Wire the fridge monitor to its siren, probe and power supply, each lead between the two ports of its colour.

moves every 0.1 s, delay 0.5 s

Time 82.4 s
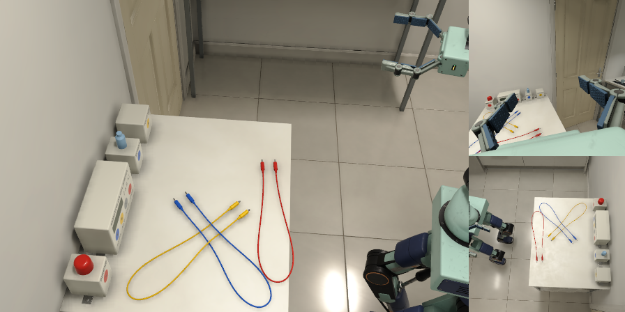C550 R591677487407508535533479592138e733692424

hold
B504502500
B515507500
B530513500
B542519500
B549522500
B549522500
B546520500
B537517500
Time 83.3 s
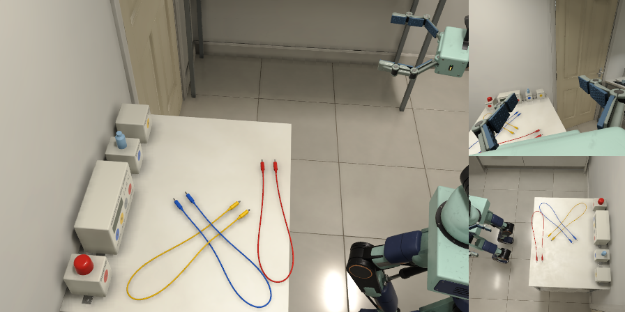C550 R587677486406507535533480592138e730692423

B523511500
B508504500
hold
hold
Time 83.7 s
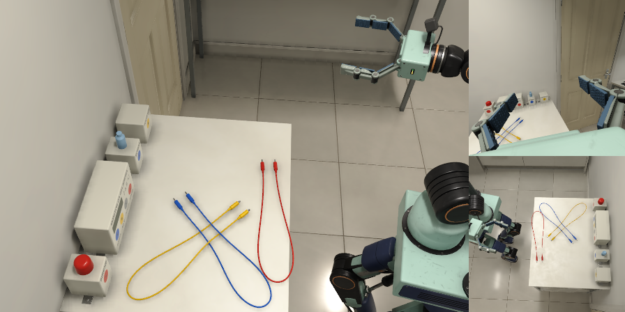C550 R562677482406508535533479592138e703692419

hold
hold
hold
R493504501499501499460
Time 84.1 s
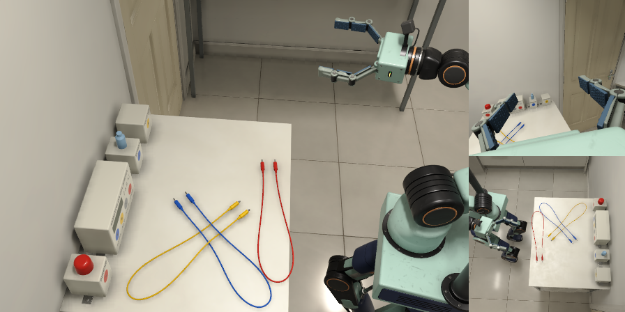C550 R555677481407508535533480592138e697692418

R483510502498501498460e488469497
R469518503497502497460e476449499
R459524505496503496460
R451529506495503495460e449430513
R447533505495504495460e436431518
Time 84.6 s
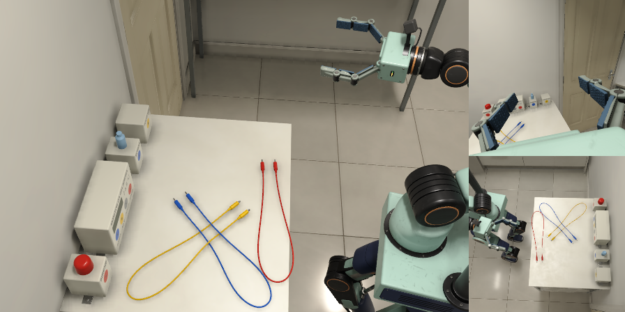C550 R556677481406508535533480592138e697692418

R447535504495505495460e428439519
R447537502494506494462e422449520
R448537501494506494500
R451536500494505494500e422469513
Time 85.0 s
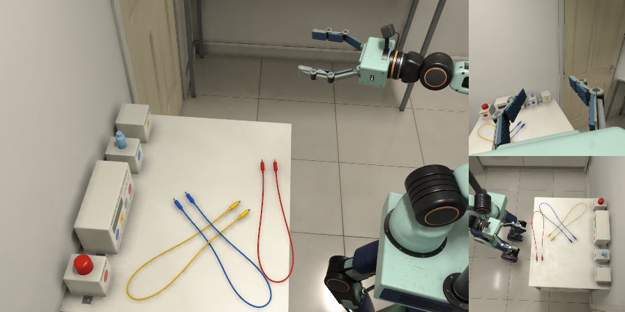C550 R544684483408513537534482592098e687672419

R462528498495504495500
R474520497496503496500
R480517497497502497500
R480517498497502497500
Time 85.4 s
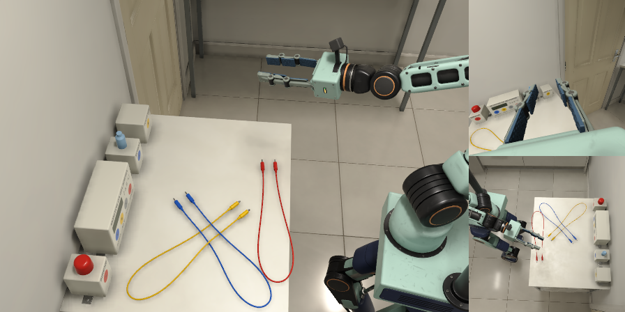C550 R521699484412524541539487591040e657646427

R480518497497502497500
R482516496497502497500e467497493
R485514496498502498500e477500501
R487513496498502498500e484502510
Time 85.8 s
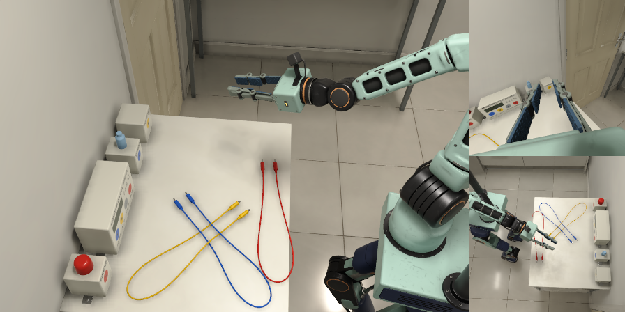C550 R504712484417534545544490589031e629636429

R487515495497502497500e487504517
R486516496497503497500e487505520
R486516496497503497500e487507521
R482526489495503495500e481512530
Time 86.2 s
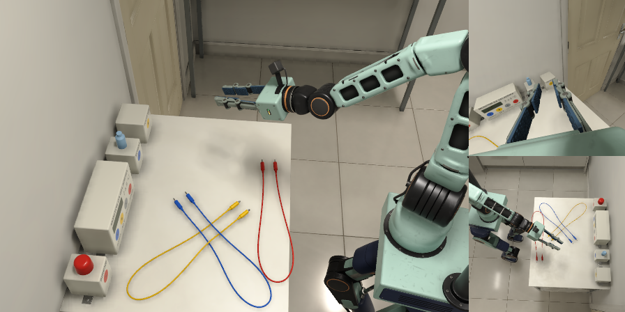C550 R496719483420539546546492588031e613634426

R477540481492505493500e467519539
R480552471491507491500e458521532
R490554462491508490500e457519519
R501549458491507490500e462517510
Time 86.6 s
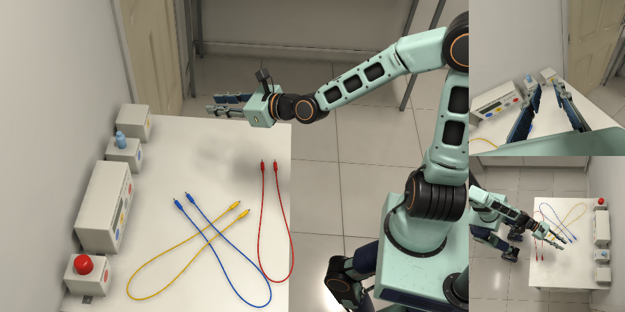C550 R489726481424544547550494587031e605636435

R506548457490507491500e464520512
R506547458491507492500e464527520
R504544462492506492500e464530518
R500541468493504493500e466533518
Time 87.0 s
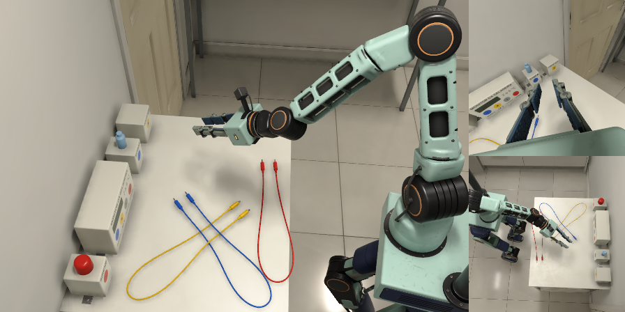C550 R482742474431555547555497583031e593642447

R496535476495503496500e469535518
R493527485e476533517
R492520492499500499500e483530516
R494510497e492519511
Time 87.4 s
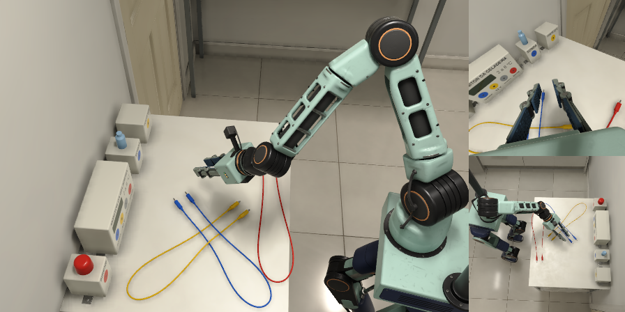C550 R483762456445569546564499577031e577652453

R497504499
R499500500
hold
hold
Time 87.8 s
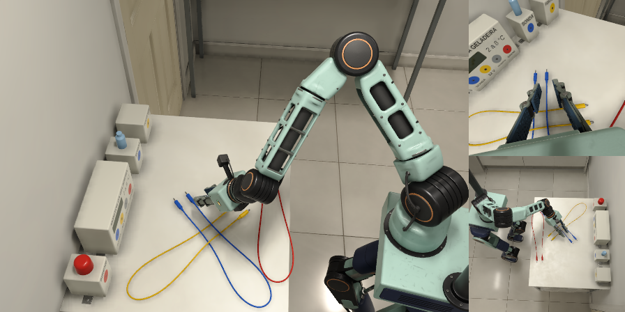C550 R482779444452576544567500574031e562669461

R496503505
R492507511
R489512517
R487514519
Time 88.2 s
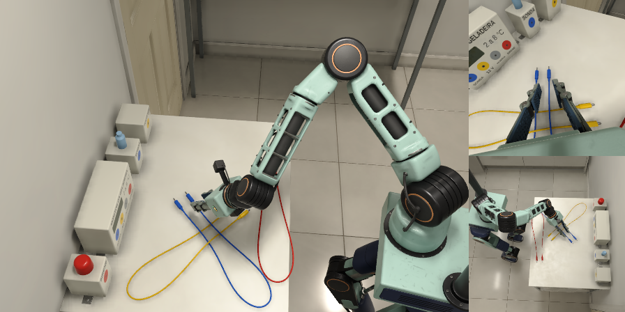C550 R480781444452577543567500574031e561672463

R487515517e497520513
R490514513e498524515
R493512509500500501500e498520511
R495509505
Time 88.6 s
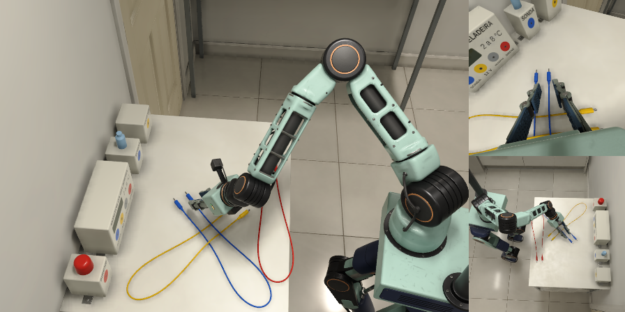C550 R478783447452577543567500574031e560673464

R497506502
R498505501
R498505501
hold
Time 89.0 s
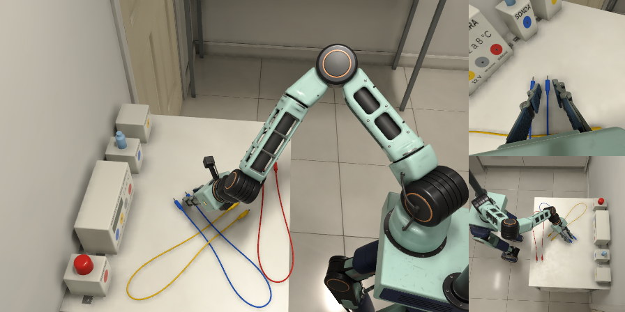C550 R473790454452577543567500574031e559683470

hold
R499504500
R500502500499500500490
R500502500499500500490
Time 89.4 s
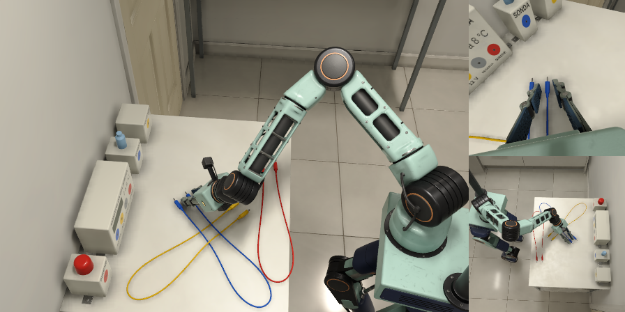C550 R472791454452576544567500574031e558685470

R500502499499500500490
R499502498500500500478
hold
hold
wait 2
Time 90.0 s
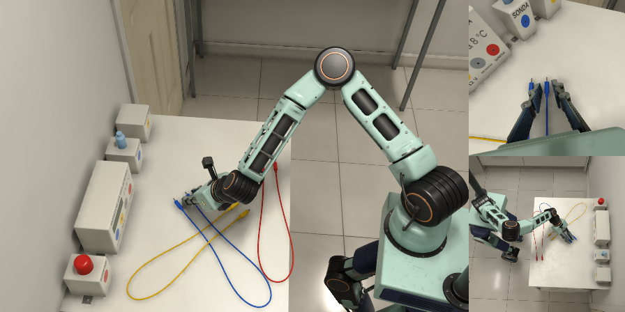C550 R472791455452576544568500574022e559684470

hold
hold
R501494499499498500500
R501485497499495500500
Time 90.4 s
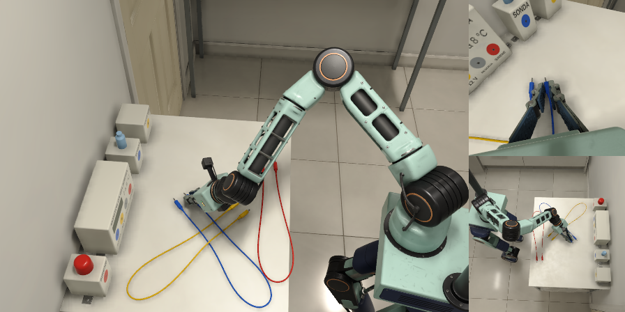C550 R472791454452576544568500574011e558685470

R500473493500492500500
R496467486501489500500
R484473472500485500500e505482491
R473485460500483500500e491493488
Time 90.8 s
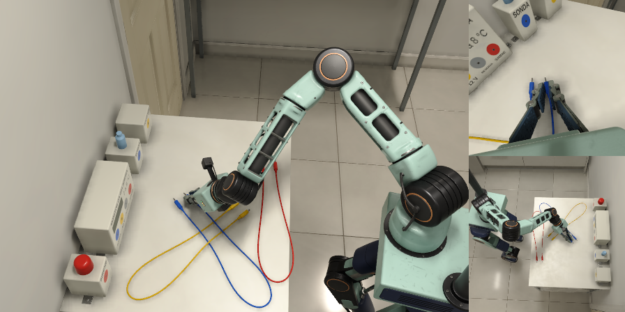C550 R472791454452576544568500574011e558685470

R466493454500482500500e482503487
R466497453500483500500
R467497455500484500500
R468499458500484500500
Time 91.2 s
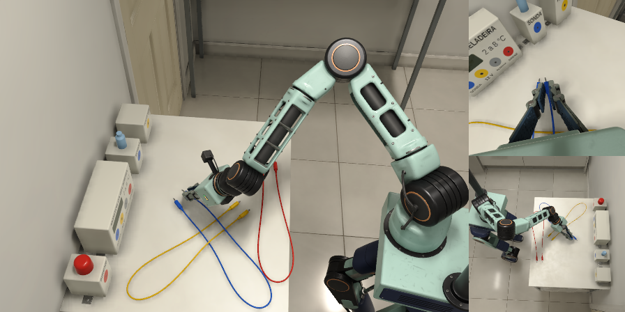C550 R471779449446576536556500583011e564675469

R471503467500485501500
R474507478499487501500e487513495
R479509490499490501500
R482509498500493500500
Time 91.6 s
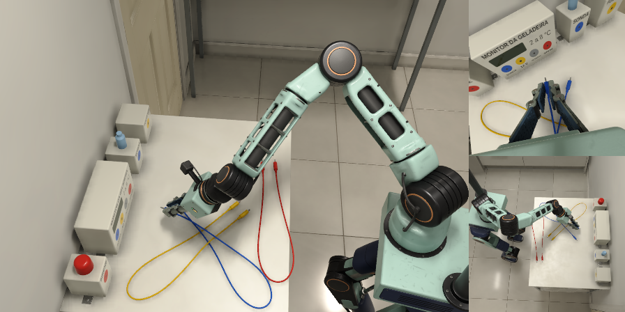C550 R457776430440577522533499594011e555678463

R485505502
R488502502
R493500501500500501500
R498500501
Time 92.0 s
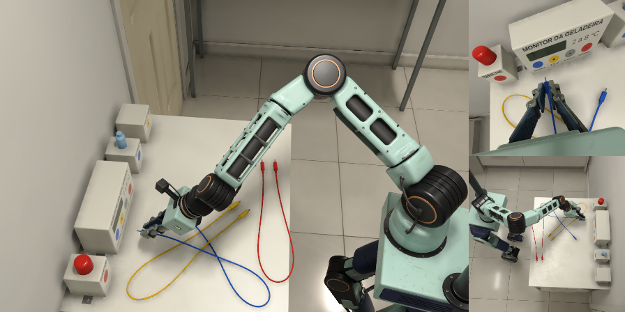C550 R446777417437577510515500599011e550682460

hold
hold
hold
hold
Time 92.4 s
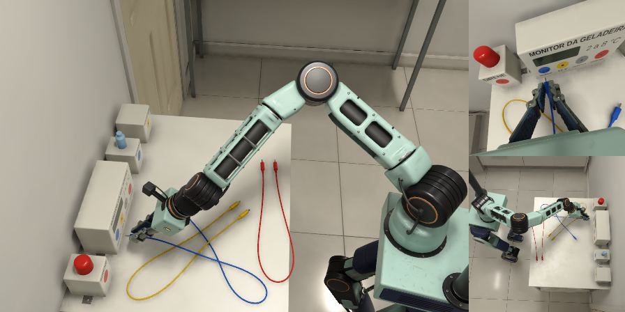C550 R439780417436577506509500600011e547687459

hold
R494500501
R489500502
R489501502
R492501501
R493500501
